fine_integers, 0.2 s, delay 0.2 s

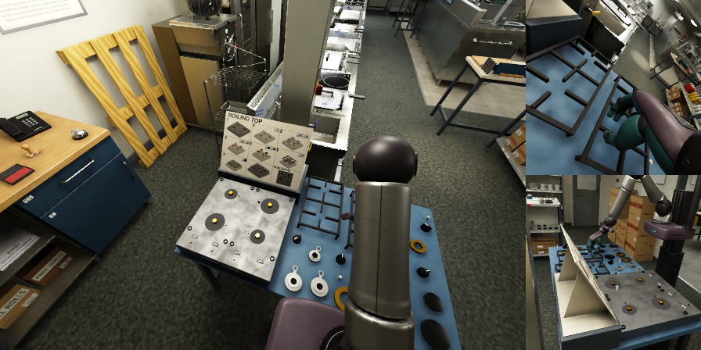R 535 -43 104, 0 0 -100, 100 1 0, 25, tips 15 27 124, 24 67 125, 6 67 125, -10 40 66, -21 39 59. Base. Camera 16 181 886, 62 23 -75, 35 -94 0
53474,-4301,10367,22056,22336,58,2517,1505,2654,12440,2357,6679,12529,603,6662,12526,-985,3998,6572,-2096,3950,5946,0,0,0

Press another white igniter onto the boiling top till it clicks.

53799,-15780,9873,22067,22319,50,2510,1494,2688,12438,2367,6735,12529,605,6643,12520,-996,4067,6498,-2132,3951,5881,23,-20,-4
